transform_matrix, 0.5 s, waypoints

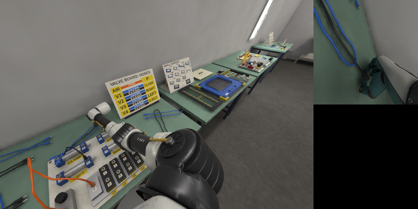R 665 -408 3, 8 -32 -94, 97 25 0, 12, tips 17 28 107, 17 66 108, 7 43 74, -10 40 66, -21 39 60. Base. Head -64 40. Camera 33 -81 660, 32 -68 -65, -90 -43 1
matrix: -0.231 0.969 0.084 0.665 0.913 0.246 -0.325 -0.408 -0.335 0.002 -0.942 0.003; gripper: 0.012; thumb: 0.017 0.028 0.107; index: 0.017 0.066 0.108; middle: 0.007 0.043 0.074; ring: -0.010 0.040 0.066; little: -0.021 0.039 0.060
base: 0.000 0.000 0.000
head: -1.125 0.706

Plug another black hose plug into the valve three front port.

matrix: -0.231 0.969 0.084 0.665 0.913 0.246 -0.325 -0.407 -0.336 0.001 -0.942 -0.002; gripper: 0.002; thumb: 0.017 0.033 0.107; index: 0.018 0.057 0.108
base: 0.000 0.000 -0.001
